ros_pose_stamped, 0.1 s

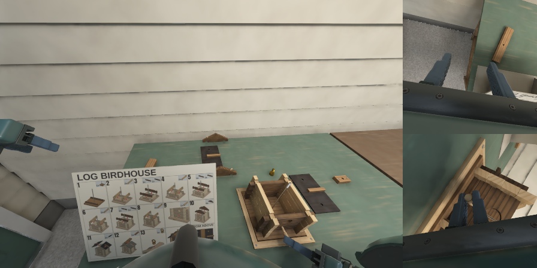R 218 -304 47, 71 52 -47, 0 67 74, 11. L 428 423 328, 47 -1 -88, -2 -100 0, 63. Base. Head -5 38. Camera 115 -8 592, 78 -7 -62, -9 -100 0
right_pose: {position: {x: 0.2184, y: -0.3040, z: 0.0467}, orientation: {x: 0.156, y: 0.844, z: 0.373, w: 0.353}}
right_gripper: {position: 0.0105}
left_pose: {position: {x: 0.4278, y: 0.4234, z: 0.3277}, orientation: {x: 0.971, y: -0.007, z: 0.241, w: 0.002}}
left_gripper: {position: 0.0625}
base: {forward: 0.0000, left: 0.0000, turn_left: 0.000}
head: {pan: -0.088, tilt: 0.664}

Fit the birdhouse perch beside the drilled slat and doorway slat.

right_pose: {position: {x: 0.2205, y: -0.3043, z: 0.0468}, orientation: {x: 0.155, y: 0.844, z: 0.373, w: 0.353}}
right_gripper: {position: 0.0001}
base: {forward: -0.0001, left: -0.0001, turn_left: 0.000}
